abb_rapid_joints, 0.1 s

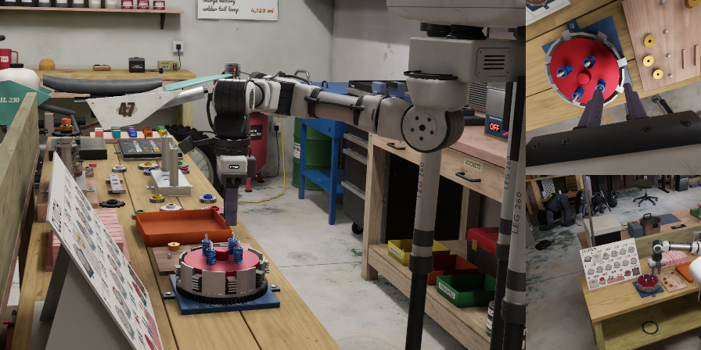R joints 60 94 -83 115 97 -95 -107, 685 -18 133, 1 0 -100, -31 -95 0, 33. Torso joints 670. Base. Camera 1221 1221 511, -43 -88 -22, -90 43 2
MoveAbsJ [59.9,94.3,-82.7,114.7,96.6,-94.5,-106.6], vmax, fine, tool0;
g_MoveTo 33.2;
Set_torso [669.5];
Set_base [0.0,0.0,0.0];

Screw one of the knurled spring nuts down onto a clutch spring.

MoveAbsJ [66.8,91.6,-84.7,116.2,93.8,-93.7,-108.8], vmax, fine, tool0;
g_MoveTo 37.1;
Set_torso [675.0];
Set_base [-0.1,-0.2,0.0];
